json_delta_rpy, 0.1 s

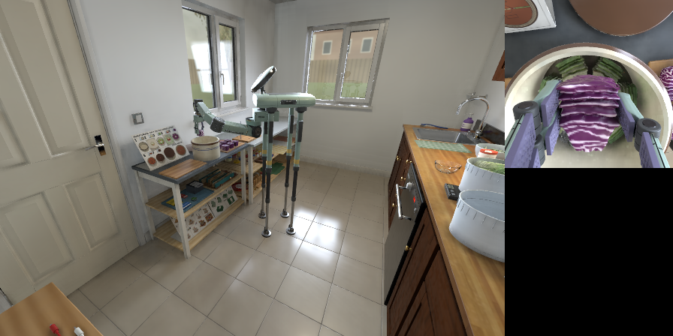R 699 -110 1002, 7 -6 -100, -66 -75 0, 52. Base. Camera 383 1782 1467, -7 -91 -41, -100 8 -1

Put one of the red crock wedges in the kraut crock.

{"arm": {"position": {"x": 1.5, "y": -1.7, "z": -13.9}, "rotation": {"roll": 0.0, "pitch": 0.0, "yaw": -0.5}, "grip": 0.33}}
